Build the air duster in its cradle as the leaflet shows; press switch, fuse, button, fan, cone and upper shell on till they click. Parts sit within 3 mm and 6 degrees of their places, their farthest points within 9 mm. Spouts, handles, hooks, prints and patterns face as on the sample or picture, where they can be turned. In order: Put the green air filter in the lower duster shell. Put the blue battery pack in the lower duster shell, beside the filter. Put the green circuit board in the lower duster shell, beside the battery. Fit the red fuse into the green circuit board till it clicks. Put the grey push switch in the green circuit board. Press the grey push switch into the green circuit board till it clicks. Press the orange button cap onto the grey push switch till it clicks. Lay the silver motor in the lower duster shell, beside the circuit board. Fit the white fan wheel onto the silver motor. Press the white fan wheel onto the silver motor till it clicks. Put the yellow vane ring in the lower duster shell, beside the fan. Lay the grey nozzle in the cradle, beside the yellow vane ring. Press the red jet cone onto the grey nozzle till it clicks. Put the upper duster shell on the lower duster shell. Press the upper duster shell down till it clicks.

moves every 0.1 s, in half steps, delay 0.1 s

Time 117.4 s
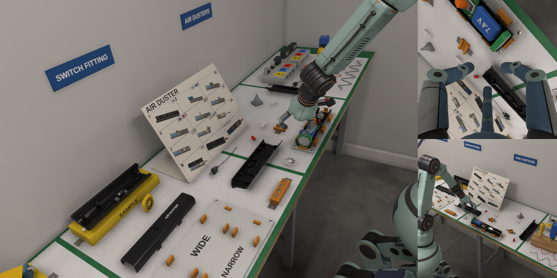C534 R557643476491585551461544419053t500466647i530517647m470517647e615523423

R474530440543476465500
R474554442539478465500
R481572457528486472500
R492576475515494485500
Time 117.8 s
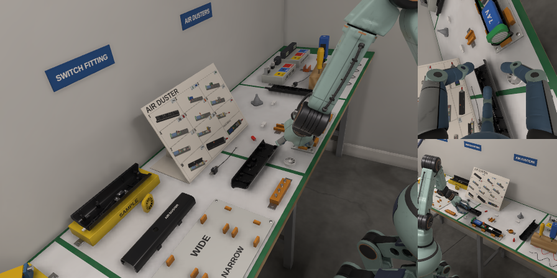C534 R552649464500567575489574434053t500466647i530517647m470517647e594531420

R499554492506498494500
R502524498
hold
hold
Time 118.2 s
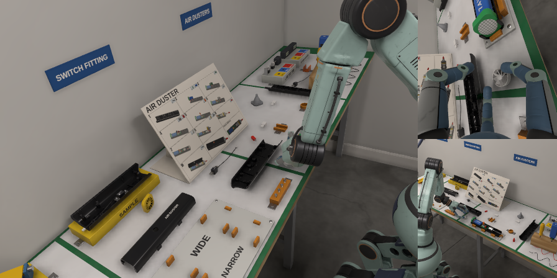C534 R551660461503560580497580440053t500466647i530517647m470518647e579541418

hold
R500502500
R500508498
R500510498
